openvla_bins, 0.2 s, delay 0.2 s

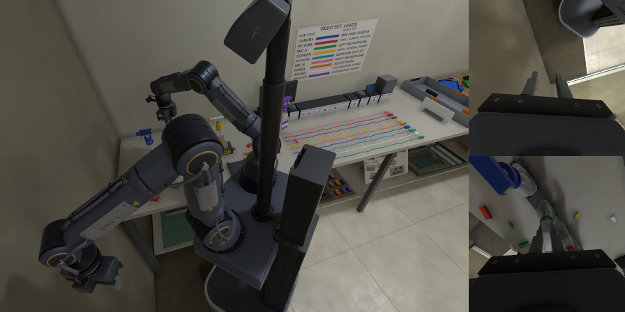R -324 -148 1230, 3 73 69, 27 -67 69, 16. L -320 327 614, 4 73 69, 99 4 -9, 36. Base. Camera 970, -3 -73 -69

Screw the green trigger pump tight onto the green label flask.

127 128 128 128 129 129 88 128 128 128 128 128 128 84 128 128 128
